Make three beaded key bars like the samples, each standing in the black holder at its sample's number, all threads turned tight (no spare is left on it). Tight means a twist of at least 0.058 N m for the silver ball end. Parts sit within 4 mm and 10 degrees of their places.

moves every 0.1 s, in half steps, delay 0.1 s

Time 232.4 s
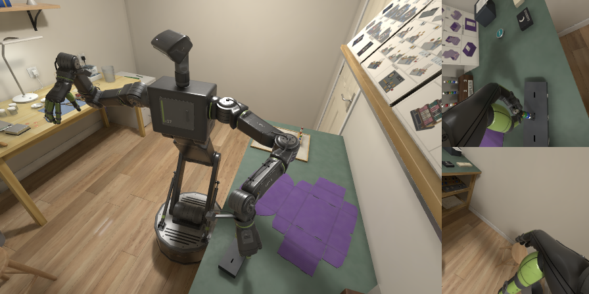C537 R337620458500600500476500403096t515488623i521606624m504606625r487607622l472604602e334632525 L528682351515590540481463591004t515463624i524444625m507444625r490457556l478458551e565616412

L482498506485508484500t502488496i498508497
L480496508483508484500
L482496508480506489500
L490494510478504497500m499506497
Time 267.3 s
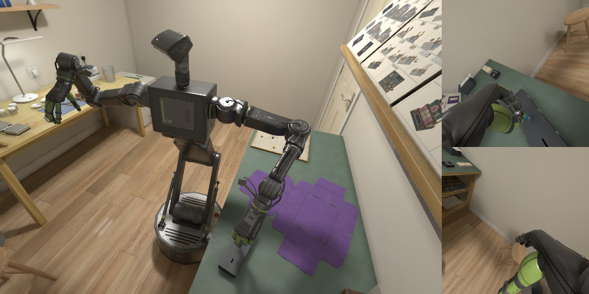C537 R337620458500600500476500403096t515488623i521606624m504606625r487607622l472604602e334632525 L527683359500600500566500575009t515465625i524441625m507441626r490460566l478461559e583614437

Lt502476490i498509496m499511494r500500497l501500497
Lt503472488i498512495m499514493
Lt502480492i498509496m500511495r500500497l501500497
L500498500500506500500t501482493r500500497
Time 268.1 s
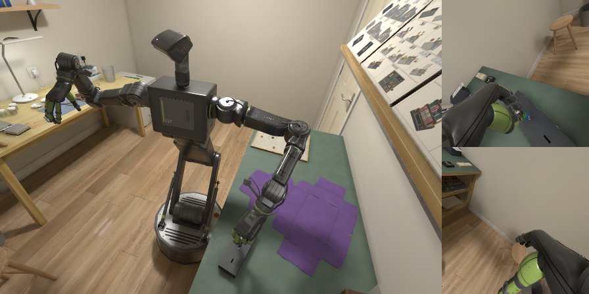C537 R337620459500600500476500403096t515488623i521606624m504606625r487607622l472604602e334632525 L527683359501600500583499555005t517463624i523442625m505444624r491460560l479461554e581614433

L500496502502592502500t498483493m500507497l500499498
L500496500502596500500
L500496500500596500500t496482493i498510497r500499499l500499499
L500496502500594500500t496480492i498511496m500508496e440512429
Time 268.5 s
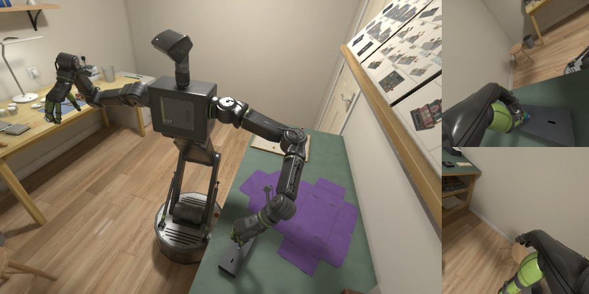C537 R338620458500600500476500403096t515488623i521606624m504606625r487607622l472604602e334632525 L527683359500600500599500483005t518462624i523441625m505444625r490459557l479459552e572619420

L500498502500594500500t496478490i498512495m500509495r500498499l500499499
L500498502500596498500t496479491
L500496502500582498500m500507496e440498448
L502496502500546498500t495479491i498513495
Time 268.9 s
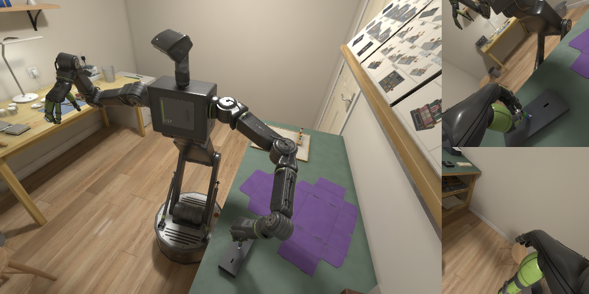C537 R337620458500600500476500403096t515488623i521606624m504606625r487607622l472604602e334632525 L527683359499600501572501431003t519461624i524441625m505445624r490458556l478458551e559620408

L502496502
hold
Lt493480491i497512495m501507497
Lt495488495i498507497m500504498
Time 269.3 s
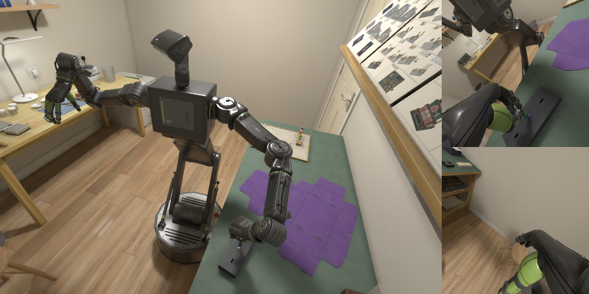C537 R338620458500600500476500403096t515488623i521606624m504606625r487607622l472604602e334632525 L527683359500600501563501422002t519461623i525441625m505445624r490457556l478458551e558620407

Lt499498500i500501500m500501500
Lt500502500i500499500m500498500
Lt500503500i500497500m500496500
Lt500503500i500497500m500496500
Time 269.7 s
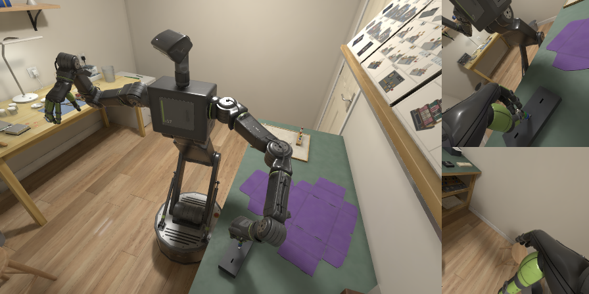C537 R337620458500600500476500403096t515488623i521606624m504606625r487607622l472604602e334632525 L527683359500600501563501422008t520464624i525438625m505443624r490457556l478458551e558620406

Lt500502500
Lt499502500i500499500m500498500r500500501l500500501
Lt497503500i499501500m500497500r500500503l500501504
L502498502498484500500t497503500i499500500m501497501r500501503l500501503
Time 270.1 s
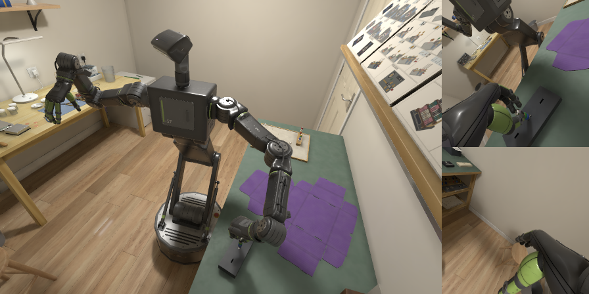C537 R337620458500600500476500403096t515488623i521606624m504606625r487607622l472604602e334632525 L527683359500600501563501422013t518467624i525437625m505439624r490458557l478459552e557620406

L502498502498442500500t497503500i499500500r500502506l501502505
L502498502500408500500l500500503
L502498502500394502500m500499500r500500504l500500503
L502498502498392502500m500499500r500500502l500500502e573482580
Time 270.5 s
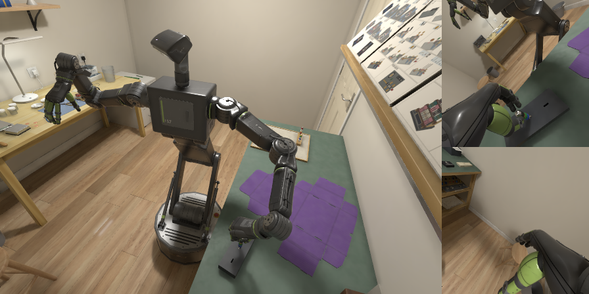C537 R337620458500600500476500403096t515488623i521606624m504606625r487607622l472604602e334632525 L527683359501600500595500469017t516469624i524437625m506437625r490459563l478460557e569619417

L502498502498390502500r500500502
L500498502500394502500
L497498503500408502500r500500502l501500501
L498498502498418502500
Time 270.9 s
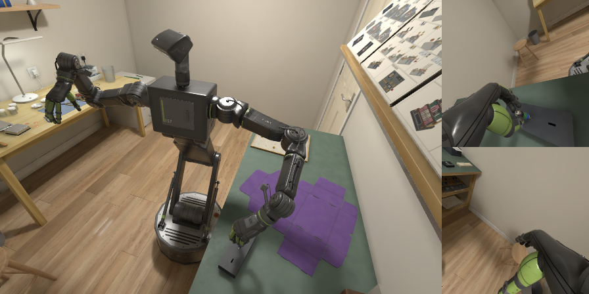C537 R338620459500600500476500403096t515488623i521606624m504606625r487607622l472604602e334632525 L527683359501600501594499535018t516469624i524437625m506437625r490459565l478460558e580615432

L500498500498426500500l500501501
L500498500500432500500l500501501
L500498502500434502500
L500498500498440502500
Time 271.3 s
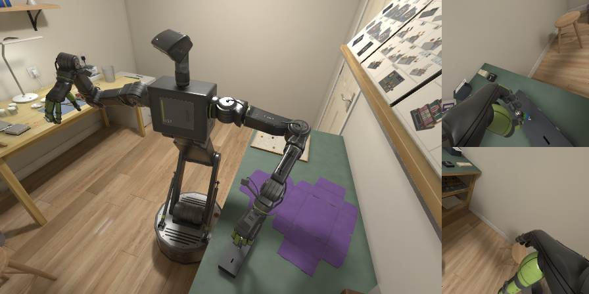C537 R337620459500600500476500403096t515488623i521606624m504606625r487607622l472604602e334632525 L527683359501600501563499578018t516469624i524437625m506437625r490459566l478461560e583613438

L500498500498462502500
L500498498
hold
hold
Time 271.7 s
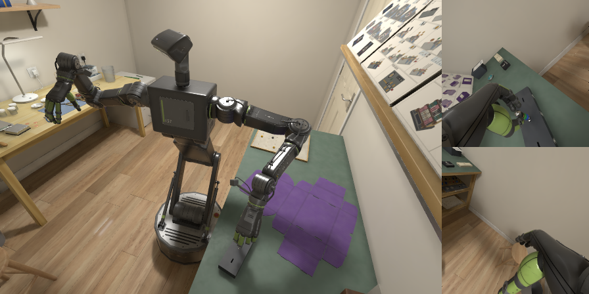C537 R337620459500600500476500403096t515488623i521606624m504606625r487607622l472604602e334632525 L527683359500600500544500590018t516469624i524437625m506437625r490459566l479461560e583613438

Lt499496500i500505500m500505500
hold
Li500505500m500505500
Lt500497500i500504500m500504500
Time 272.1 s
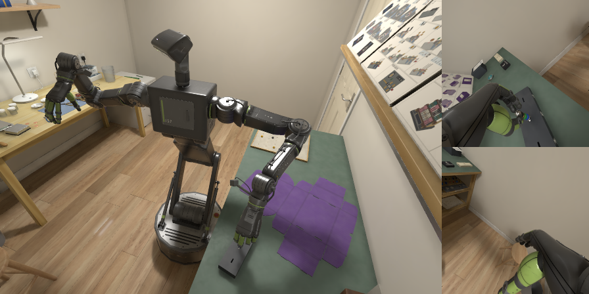C537 R337620458500600500476500403096t515488623i521606624m504606625r487607622l472604602e334632525 L527683359500600500544500590010t515467624i524442625m506441626r490459566l479461560e583613438

Lt501494498i499503499m500503498r500500499l500500499
Lt502484494i498507497m500507496r500500497l501500497
Lt502482494i498507497m500508496
Lt502481493i498509496m500509496r500500497l501499497
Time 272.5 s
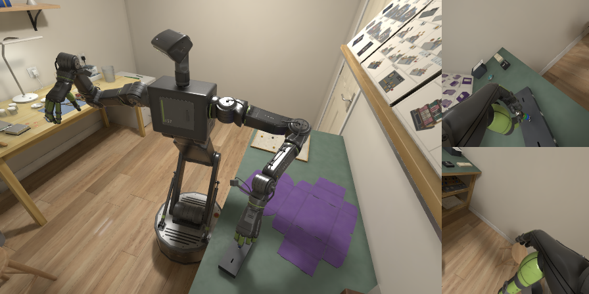C537 R337620458500600500476500403096t515488623i521606624m504606625r487607622l472604602e334632525 L527683359500600500544500590006t516464623i523443625m506442625r490460564l479461557e583613438

L500498502500502500500t502478491i498511495m499511494r500500497l501500497
L500500502500518500500t502479491r500500497l500500498
L500500500500536500500t502480492i498510496m499510495r500500497l500500498
L500500500500544500500r500500497l500500498
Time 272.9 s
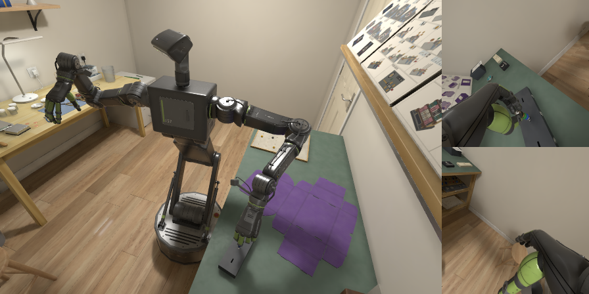C537 R337620459500600500476500403096t515488623i521606624m504606625r487607622l472604602e334632525 L527683359500600500555500583004t516463623i523444624m505443624r490460561l479461554e583613438

L500500500500546500500t501479491i498510496m500510495l500499498
L500500500500546500500t500481492i498509496m501509496r500499497l500499498
L500500500500546500500
L500500502500546500500
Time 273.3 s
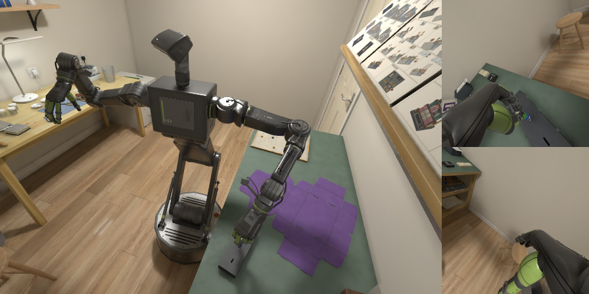C537 R338620459500600500476500403096t515488623i521606624m504606625r487607622l472604602e334632525 L527683359500600500579500561004t519462623i523443624m506444624r491459557l479460552e582614435

L500500502500546500500t497478490i498512495m499510495r499499499l500499499e488500473
L500500502500546498500t495481492i498511496m499508496
L500500502500546498500t495479490i498513495m500509495r499499499l500499499
L500500502500546500500t495477489i497514494m500511494r500498499
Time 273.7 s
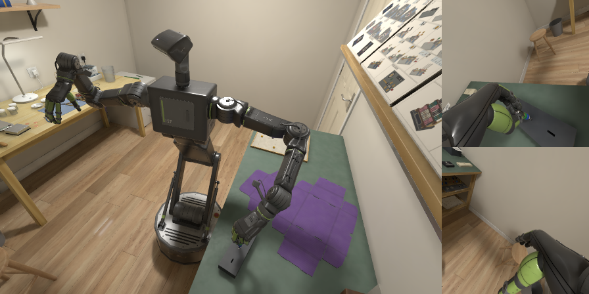C537 R338620458500600500476500403096t515488623i521606624m504606625r487607622l472604602e334632525 L527683359500600500594500535002t519461623i524443625m505445624r490458556l478459551e579615430

L500500502500546500500t495477489i497515494
L500500502500546500500
L500500500500546498500t499477489i496512495
L498500500500546498500t499479489i496511495
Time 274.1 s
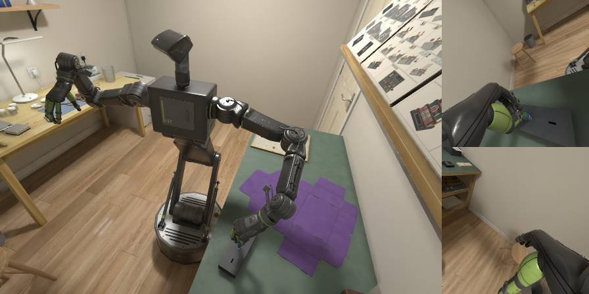C537 R338620458500600500476500403096t515488623i521606624m504606625r487607622l472604602e334632525 L527683359499600500600501502000t520458621i525446624m504445624r490457556l478458551e575617424

L498500502500546498500t498482491i497510496m502510495
L498502502500544498500t496487494i497511496m502507496
L499502504500544498500t495488495i497511496
L499502504500546498500
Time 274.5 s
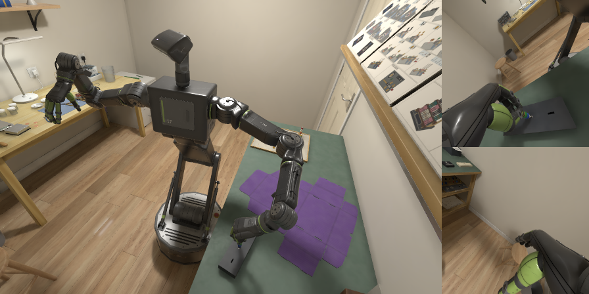C537 R338620458500600500476500403096t515488623i521606624m504606625r487607622l472604602e334632525 L527682358499600500594501466000t525454620i524442625m505448623r490457556l478458551e569619416

L499502504500546498500t493490496i497511496m501504497
L499502504500546498500t492491496i497510496m501502498
L502502502500546498500t491492496m501500499e466498470
L502502502500546498500t491490496i498513496m501499501
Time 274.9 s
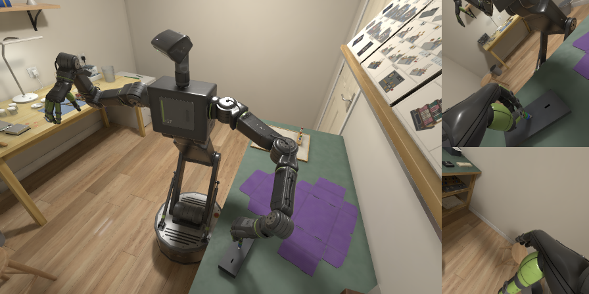C537 R337620458500600500476500403096t515488623i521606624m504606625r487607622l472604602e334632525 L527682359499600500580501440000t526455620i524442625m505452621r490457556l478458551e562620410

L502502502498542498500t490490496m501498502
L502502502498526498500t489489496i497514495
L504502501t490491497i497512496m500500501
L504502501t490493498i497510496m500499501
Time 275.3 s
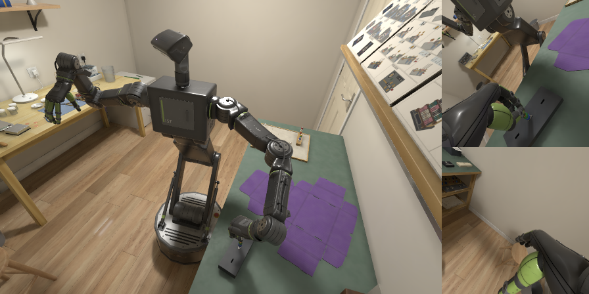C537 R337620458500600500476500403096t515488623i521606624m504606625r487607622l472604602e334632525 L527682359499600500563501422000t528454621i525443626m505454620r490457556l478458551e558620407

Lt489496499i498509497m500497502
Lt493499500i498507497m501496502
Lt492503501i498503499m501492504r500501502l500501501
Lt491512503i499496500m501485505r500502505l501501503
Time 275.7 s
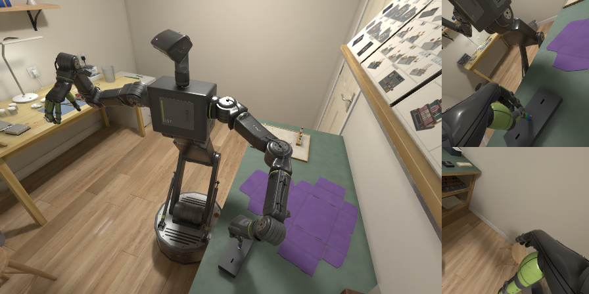C537 R337620458500600500476500403096t515488623i521606624m504606625r487607622l472604602e334632525 L527682359499600500563501422000t527454621i524443625m505454620r490457556l478459551e558620407

Lt490517504i500492500m501482505r500504507l501502507
Lt489517503i500492500m501480505r500502507l500501505
Lt491511501m501486503
Lt496504500m500496501r500499503l500500502
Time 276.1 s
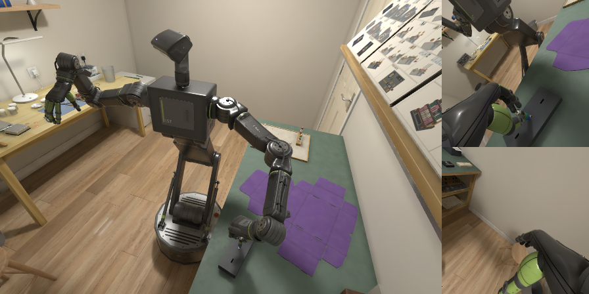C537 R337620458500600500476500403096t515488623i521606624m504606625r487607622l472604602e334632525 L527683359500600500563500422023t516472625i524434626m507433625r490460564l478460557e558620407

Lt499500500m500501500r500500502
L502498502500500500500i500501500
Ll501500501
L502494500
